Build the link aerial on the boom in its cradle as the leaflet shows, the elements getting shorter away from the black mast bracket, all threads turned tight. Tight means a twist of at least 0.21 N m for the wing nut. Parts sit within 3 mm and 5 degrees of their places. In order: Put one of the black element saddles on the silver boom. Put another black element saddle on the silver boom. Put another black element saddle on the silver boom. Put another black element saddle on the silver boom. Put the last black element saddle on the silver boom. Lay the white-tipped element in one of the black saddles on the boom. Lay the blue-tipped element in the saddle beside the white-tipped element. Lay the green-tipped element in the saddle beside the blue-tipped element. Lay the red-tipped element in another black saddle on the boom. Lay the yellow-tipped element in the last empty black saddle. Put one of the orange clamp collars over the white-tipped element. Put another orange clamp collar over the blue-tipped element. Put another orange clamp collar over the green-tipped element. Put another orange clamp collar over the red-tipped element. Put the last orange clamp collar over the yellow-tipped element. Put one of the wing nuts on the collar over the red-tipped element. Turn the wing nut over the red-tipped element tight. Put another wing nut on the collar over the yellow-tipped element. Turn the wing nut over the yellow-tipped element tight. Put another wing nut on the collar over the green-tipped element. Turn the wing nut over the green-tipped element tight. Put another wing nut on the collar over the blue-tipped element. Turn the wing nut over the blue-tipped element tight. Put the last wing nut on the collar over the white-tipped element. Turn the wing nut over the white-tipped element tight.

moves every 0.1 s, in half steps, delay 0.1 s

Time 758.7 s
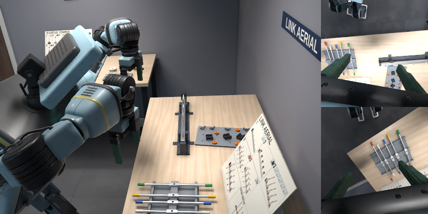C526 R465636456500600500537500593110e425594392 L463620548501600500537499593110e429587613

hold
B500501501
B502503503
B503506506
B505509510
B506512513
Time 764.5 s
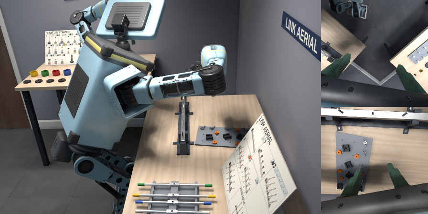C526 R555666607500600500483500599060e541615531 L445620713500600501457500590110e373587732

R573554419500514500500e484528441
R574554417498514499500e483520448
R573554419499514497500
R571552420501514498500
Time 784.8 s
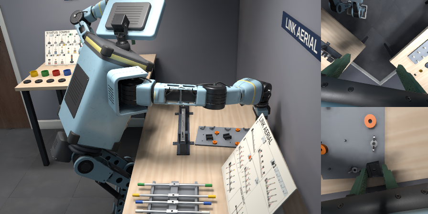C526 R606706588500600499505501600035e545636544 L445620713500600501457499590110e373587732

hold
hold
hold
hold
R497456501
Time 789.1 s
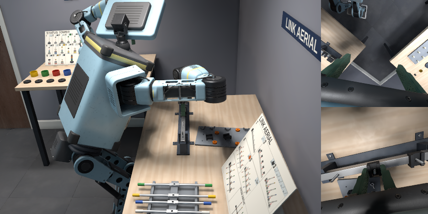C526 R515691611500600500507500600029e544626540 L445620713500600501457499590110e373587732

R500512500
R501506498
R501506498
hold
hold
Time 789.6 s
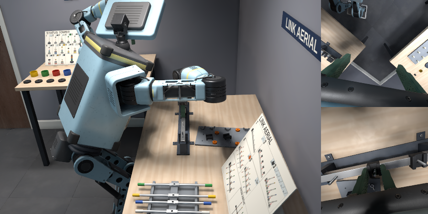C526 R515692611500600500507500600029e544626540 L445620713500600501457499590110e373587732

R501506498500500500510
R501506498500500500509
hold
hold
R499484502
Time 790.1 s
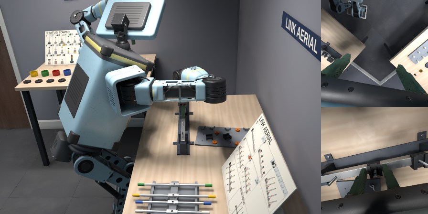C526 R515693610500600500507500600038e544626540 L445620713500600501457499590110e373587732

R499446502
R500414500
R500408500
R499426502e494456499 Le501500498
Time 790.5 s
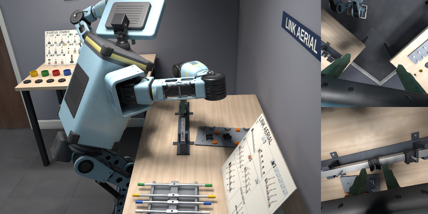C526 R515679610500600500507500600038e544619539 L445620713500600501457499590110e373587732

R499462502
hold
hold
hold
hold
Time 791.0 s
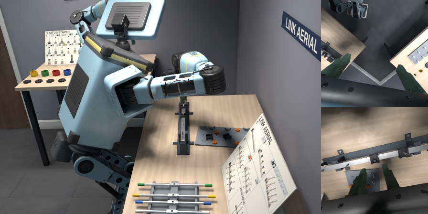C526 R515672611500600500507500600038e543615539 L445620713500600501457499590110e373587731

B497501497
B488506487
B474513472
B462519459
B457522454
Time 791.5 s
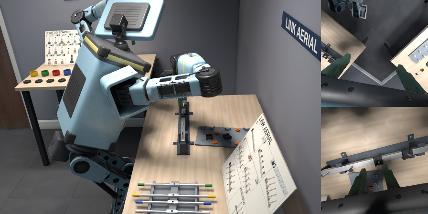C526 R508673605500600500513500599038e527615530 L444620712500600501462499593110e372587735

B460521457
B470515467
B485507483
hold
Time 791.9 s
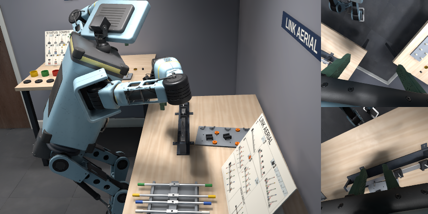C526 R489672596501600500524500597038e504615520 L437620709500600501473500596110e370587739

hold
hold
hold
hold
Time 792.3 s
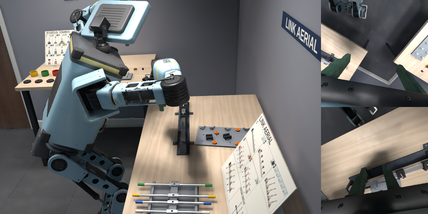C526 R490672595500600500524500597038e505615520 L438620709500600501473499596110e371587739

hold
hold
R536514492500492500500
R573528483500486500500
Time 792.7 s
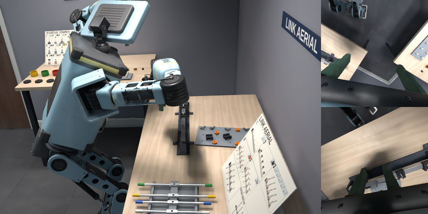C526 R491673595500600500523500597038e505616519 L438620709500600501473499596110e370587739

R597538477500482500500
R605540475500480500500
R606540476501480498500e494520481
R608540477501480498500e498514492
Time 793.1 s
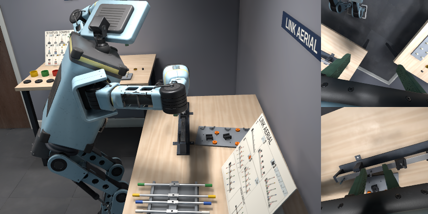C526 R511681590499600500510500600038e503623514 L438620709500600501473499596110e370588739

R609538475501478498500
R609540475501478498500
R606542476499480497500
R608540477499480497500
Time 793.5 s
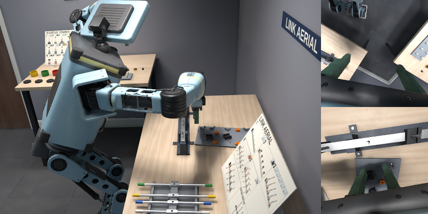C526 R535690585499600500494500600038e504627516 L438620709500600501473499596110e370587739

R608540477501478498500e516518538
R605538478501480498500e516516543
R595532481499482497500
R577526485499484497500
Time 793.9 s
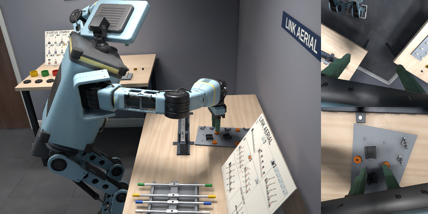C526 R558698579499600500479500598038e507632525 L438620709500600501473499596110e370587739

R543514492
hold
hold
R501498503
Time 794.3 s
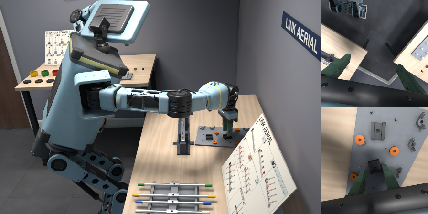C526 R565701578500600500473500596038e508633528 L438620709500600501473499596110e370587739

hold
R501502503
R502514501
R502526501
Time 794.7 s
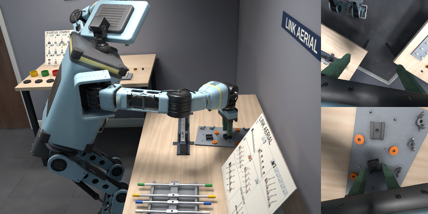C526 R565702578500600500474500596038e508634529 L438620709500600501473499596110e370587739

R502526501
R502518501
R500510500
hold
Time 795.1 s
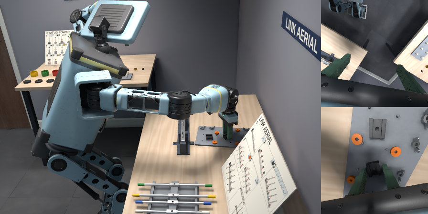C526 R566706578500600500474500596038e508636529 L438620709500600501473499596110e370587739

hold
R500500500500502500462
hold
hold
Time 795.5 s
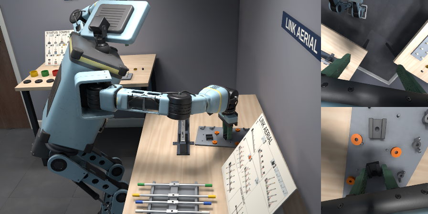C526 R566707578500600500474500597029e508636529 L438620709500600501473499596110e370587739

hold
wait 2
R490460501500502500500
R476424503500508500500e495456472
R441424509500514500500e488454455
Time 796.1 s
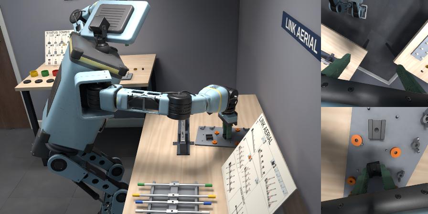C526 R564701578500600500476500597029e508632526 L438620709500600501473499596110e370587739

R403446516501518503500e482466445
R386458518501520503500
R381464518501522503500
R380468519501522503500
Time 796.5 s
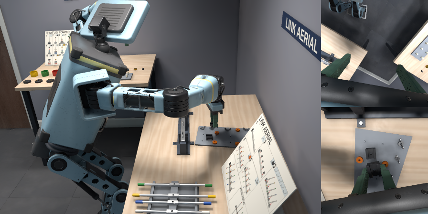C526 R544689581501600500489500599029e504626515 L438620709500600501473499596110e370587739

R383468519499520502500e488484475
R396470516499518502500e491478484
R415476513501516503500
R452486508
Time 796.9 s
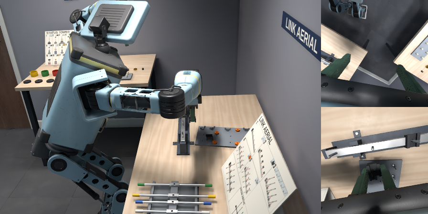C526 R520682585501600500504500600029e501622510 L438620709500600501473499596110e370586739

R483500502
hold
hold
hold
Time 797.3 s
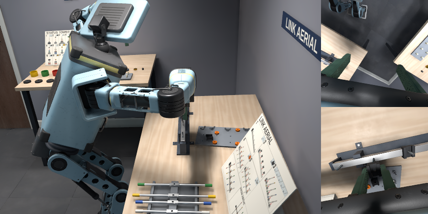C526 R516681586500600500506500600029e501622510 L438620709500600501473499596110e370587739

hold
R501500503
hold
hold
hold
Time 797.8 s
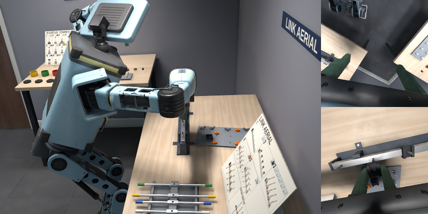C526 R516681586500600500506500600029e501622511 L438620709500600501473499596110e370587739

R490506501
R481514501
R486518501
R496516500
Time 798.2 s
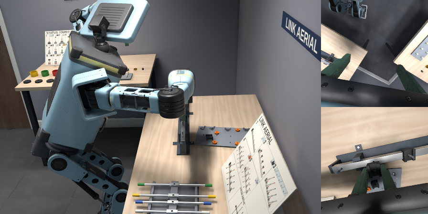C526 R514684586500600500506500600029e501623510 L438620709500600501473499596110e370587739

R498514499
R500510500
R500510500
R500510500
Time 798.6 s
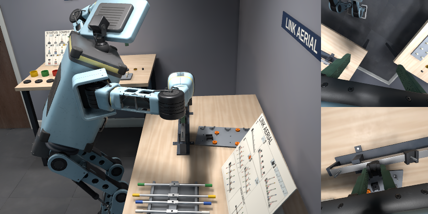C526 R514686586500600500506500600029e502625511 L438620709500600501473499596110e370587739

R500506500
R500502500
hold
hold
R500514500
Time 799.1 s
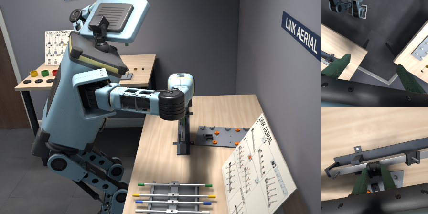C526 R514687586500600500506500600029e502625511 L438620709500600501473499596110e370587739

R501526498
R501524498
R501516498
R500514500
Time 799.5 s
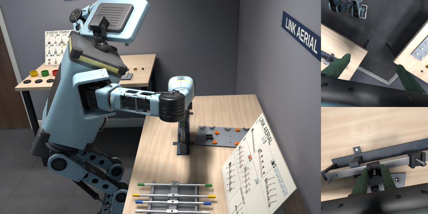C526 R514692586500600500506500600029e502627511 L438620709500600501473499596110e370587739

R500512500
hold
R500506500
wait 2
R500506500500500500510
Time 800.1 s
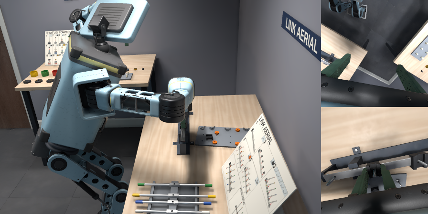C526 R514693586500600500506500600029e502628511 L438620709500600501473499596110e370587739

R500506500500500500509
hold
hold
R516490495500498500522
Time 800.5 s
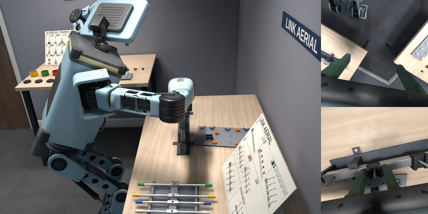C526 R514693586500600500506500600038e502628511 L438620709500600501473499596110e370587739

R544470490500492500500
R577462485500488500500e500478500
R605476478500490500500e504484509
R614488475500494500500e508494515
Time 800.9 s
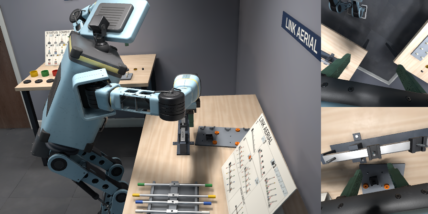C526 R529687582500600500500500600060e502625511 L438620709500600501473499596110e370587739

R603494478e508498518
R572496484
R532498492
R505500498
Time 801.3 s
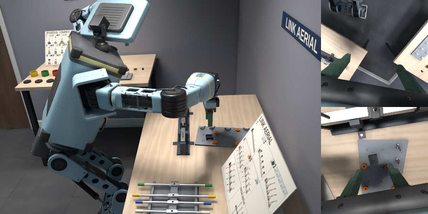C526 R545687579499600500499500600060e503625515 L438620709500600501473499596110e370587739

hold
hold
R500532500500500500478
R499564497
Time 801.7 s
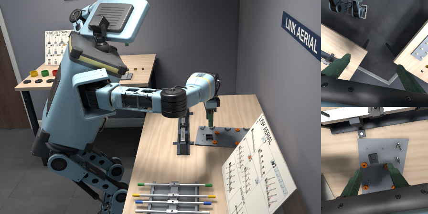C526 R545689579500600500499500600054e504626515 L438620709500600501473499596110e370587739

R497576496498502499500
R499566497
R499538497501502498500
R501512498
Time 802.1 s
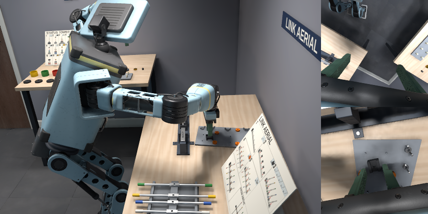C526 R544702578500600500500500600038e504632515 L438620709500600501473499596110e370587739

hold
hold
R499510502
R497520501500502500500
